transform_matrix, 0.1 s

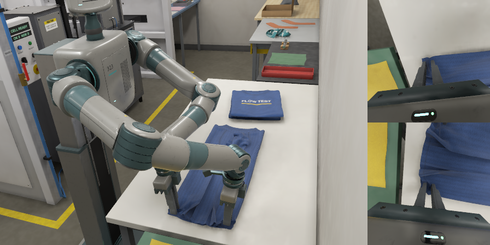R 606 -242 838, -10 0 -99, 0 100 0, 16. L 411 -239 836, 10 0 -99, 0 100 0, 16. Base. Camera 795 -1055 1687, -32 81 -49, 94 33 -7
right matrix: -0.994 -0.003 -0.105 0.606 -0.003 1.000 0.003 -0.242 0.105 0.004 -0.994 0.838; gripper: 0.016
left matrix: -0.995 -0.001 0.104 0.411 -0.002 1.000 -0.003 -0.239 -0.104 -0.003 -0.995 0.836; gripper: 0.016
base: 0.000 0.000 0.000

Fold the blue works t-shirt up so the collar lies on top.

right matrix: -0.994 -0.003 -0.107 0.606 -0.003 1.000 0.005 -0.237 0.107 0.005 -0.994 0.835; gripper: 0.010
left matrix: -0.995 -0.003 0.102 0.412 -0.003 1.000 0.001 -0.234 -0.102 0.001 -0.995 0.833; gripper: 0.011
